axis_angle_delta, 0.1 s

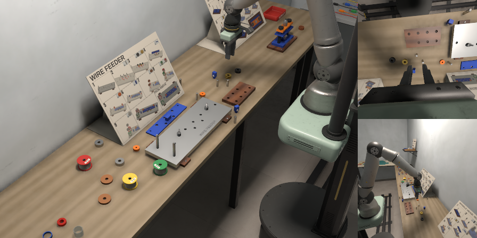R 466 -2 170, 0 0 -100, 0 100 0, 26. Base. Camera -333 1532 1201, 44 -64 -63, -82 -57 0

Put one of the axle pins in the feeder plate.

position: 0.0 0.0 -3.7; rotation: 0.27 -0.94 0.22 0.2
